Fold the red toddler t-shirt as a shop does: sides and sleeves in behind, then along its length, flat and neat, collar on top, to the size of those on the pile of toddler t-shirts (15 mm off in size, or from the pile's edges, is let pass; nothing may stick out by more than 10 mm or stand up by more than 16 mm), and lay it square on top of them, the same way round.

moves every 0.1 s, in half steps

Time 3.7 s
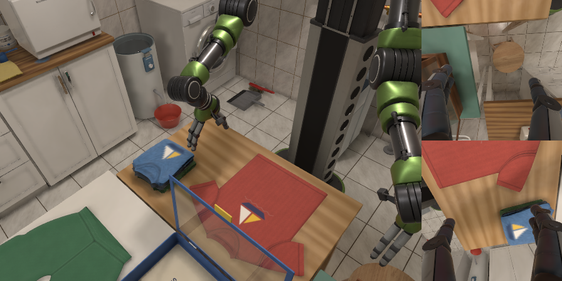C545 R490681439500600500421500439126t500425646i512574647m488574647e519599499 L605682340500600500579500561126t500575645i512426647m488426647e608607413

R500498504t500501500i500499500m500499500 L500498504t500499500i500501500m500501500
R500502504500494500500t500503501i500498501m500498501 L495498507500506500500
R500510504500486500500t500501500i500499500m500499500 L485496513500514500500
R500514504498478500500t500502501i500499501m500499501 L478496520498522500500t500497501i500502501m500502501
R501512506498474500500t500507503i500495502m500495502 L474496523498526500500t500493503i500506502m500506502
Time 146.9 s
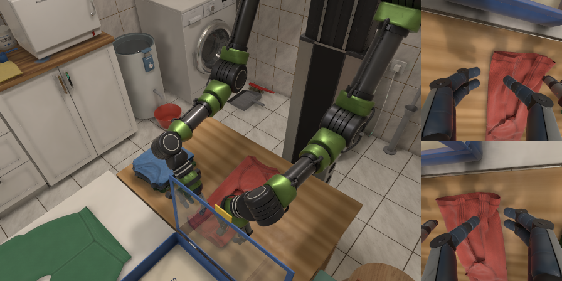C545 R477714390507599489425512565041t500470646i512529647m488528647e510647477 L504713366489599505424488564039t500528645i512473646m488472647e587650411

hold
hold
hold
R502502502t500502500i500499500m500499500 L500500500500502500500m500501500
R502506500502500502500t500501500 L498504500500502498500
R500510498504500502500t500505499i500496499m500496499 L496508500500502496500t500496499i500502500m500503499
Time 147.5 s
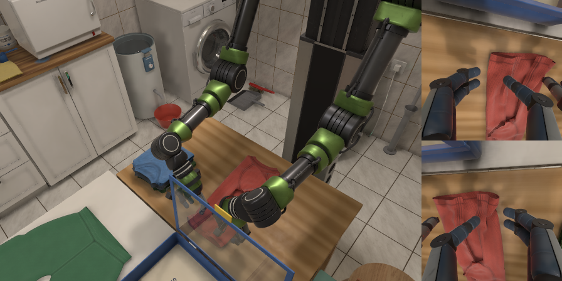C545 R477714390507599490425512565039t500471646i512528647m488528647e509647477 L503714366489599505425488565039t500528645i512473646m488473647e586649411

R500510498506500501500t500503500i500497500m500497500 L494512501500502496500t500497500i500503500m500503500
R500514498506500499500t500507498i500495499m500495499 L494516501499504494500t500493498i500505499m500505499
R502518500t500502500i500498500m500498500 L494518501t500498500i500502500m500502500
R502520500504500500500t500504499i500497499m500497499 L494520501500504496500t500496499i500503499m500503499
R504520500t500510497i500492498m500492498 L494520501t500491498i500507499m500507499
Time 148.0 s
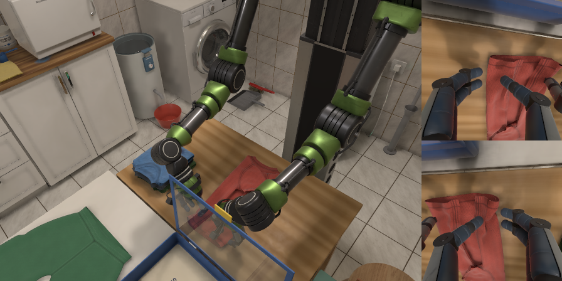C545 R476718389507600494425509565029t500477645i512523646m488523646e508645474 L502718366493600505426491567029t500523644i512476646m488477646e582647408

R504518498t500501500i500499500m500499500 L496522502t500500501i500500501m500501500
R504518500t500504499i500496500m500496500 L498520502t500495499i500505499m500505499
R502516500t500494503i500503502m500503502 L500520504t500505502i500498501m500497501
R502516500t500495502 L500516502500500500500m500498501
R502512502 L500514502
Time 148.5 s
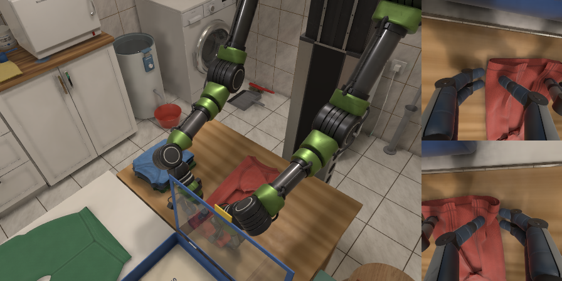C545 R477723389507600495425508565025t500478645i512521647m488521647e507644472 L501723366493600506427491567025t500521645i512479646m488479646e580646407

R502508502m500501500 L500508502
R502504502 L502504502
L502500502
L502500502
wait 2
R502500502t500502500i500498500m500498500 L500500502t500499500i500501500m500501500
R504500500t500505499i500496499m500497499 L498500504t500496499i500502500m500502500
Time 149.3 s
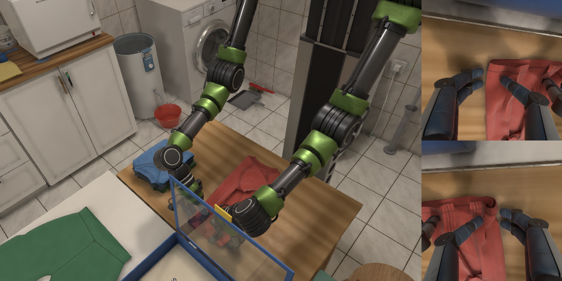C545 R477724389506600494425508565027t500477646i512522647m488522647e507643472 L501724366493600506427491567027t500523645i512478646m488478646e580646407

Rt500514495i500489497m500490497 Lt500486495i500510497m500510497
R504500500t500523490i500482493m500482493 L499500506t500482493i500514496m500513496
R504498500t500527485i500477490m500477490 L498500504t500477489i500519493m500519493
R504498500t500520490i500482493m500482493 L498498504t500479489i500519493m500519493
R504498500t500517491 L498498504t500485492m500515494
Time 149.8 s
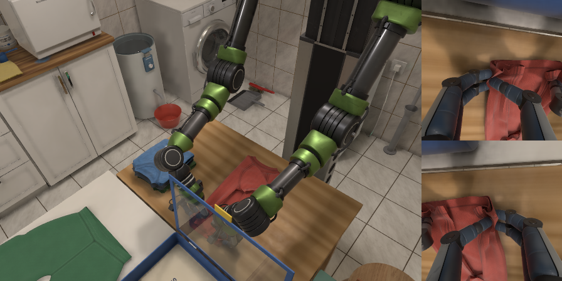C545 R478724388506600495425508565000t500493640i512510643m488510643e507643471 L500724367494600506427491567000t500504638i512492642m488492642e580645407

R504498500 L498498504t500486493i500514494
R504498498t500519490i500483492m500483493 L496498504t500485493i500514494m500514494
R504500500 L496498504
R504500500i500483492 L498498504t500486493i500514494m500514494
Ri500482492m500483492 Lt500488494i500513495m500513495
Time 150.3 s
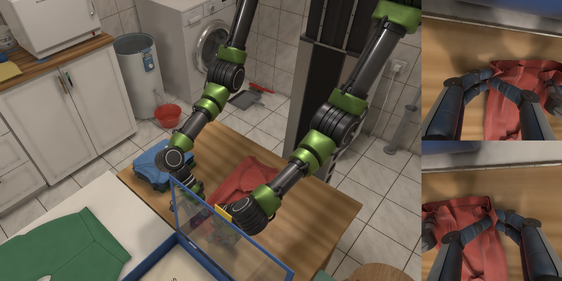C545 R478724388506600495425508565000t500492641i512510644m488509644e507643471 L499724368494600506427491567000t500503640i512493644m488493644e579645407

Rt500520489 Lt500486493i500514494m500514494
Lt500483490i500516492m500516492
Lt500482489i500517491m500517491
Rm500482492
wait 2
R502490504492500501500 L502490502499500508500
R503482506482500504500 L504482504496500516500
R503476508474500504500 L507476505494500523500
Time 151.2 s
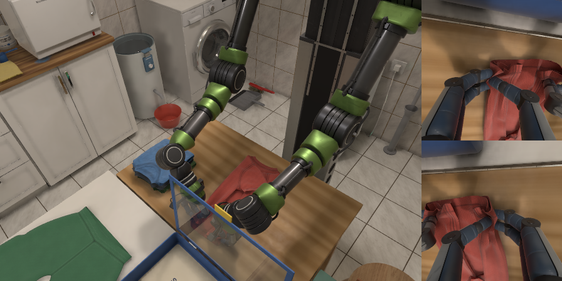C545 R478723388505599488424512564000t500493641i512509644m488509644e509645474 L500723368488599504427488567000t500503640i512493644m488493644e581647408

R505474508472500505500i500482491 L509474507492502527500t500482489
R505474510470498505500m500482491 L509476505491502529500
R505476510470498507500 L509478505489502529500
R505478510469496507500 L509478505489502531500
R505478510467496509500 L509478507489504531500
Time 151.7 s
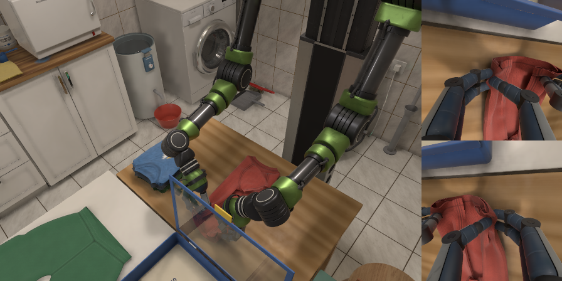C545 R479717389501594466423522559000t500493641i512509644m488509644e515652486 L501717369466594497432477570000t500503640i512493644m488493644e592653416

R507478511465494509500 L511478509487504533500
R507478513463494509500 L511478511485504534500m500518491
R507478515463494509500 L513478513483504536500
R507476515463494511500i500482491 L513476513483506536500
R509476515463492513500 L515476513483506536500
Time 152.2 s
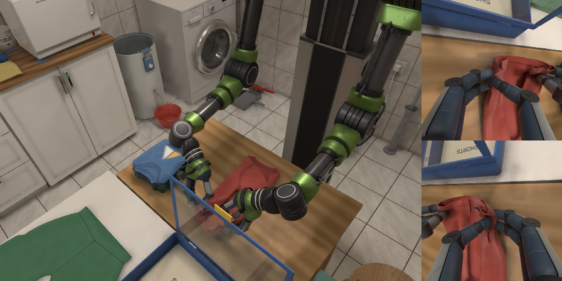C545 R480712391496581441418531548000t500493641i512509644m488509644e522657497 L503712371442581489442469575000t500503640i512493644m488493644e603657425

R509476515461490514500 L515476513483508536500
R512476517461488514500 L515476515481510536500
R512476519461486514500t500520488 L516476517481510536500
R514476521463486513500 L518476518479510536500
R514476523463486513500 L520476520479510534500
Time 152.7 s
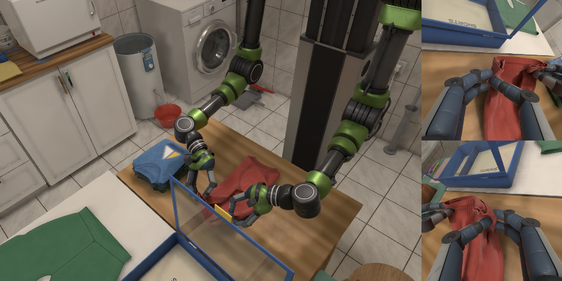C545 R483706394496560420411533530000t500493641i512509644m488509644e527659505 L505706374422560484457467584000t500503640i512493644m488493644e610659432

R516476523465486515500 L520476520479512534500
R516476523465486515500 L520476522479512532500
R516478523467486515500 L518478522479512530500i500517492
R516478523467486515500 L518478522479512528500
R516478525469486517500 L520480522479512528500
